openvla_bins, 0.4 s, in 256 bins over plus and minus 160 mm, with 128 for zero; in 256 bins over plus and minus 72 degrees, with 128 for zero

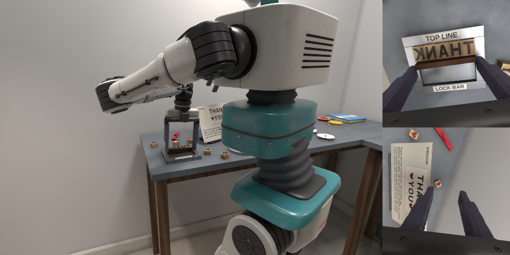R 103 -204 1036, -34 75 57, -47 -66 59, 46. L -44 85 879, -6 96 27, 95 -3 32, 109. Base. Camera 1174, -1 -96 -29

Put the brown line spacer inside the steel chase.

128 128 128 128 128 128 92 127 133 129 129 129 123 204 128 128 128
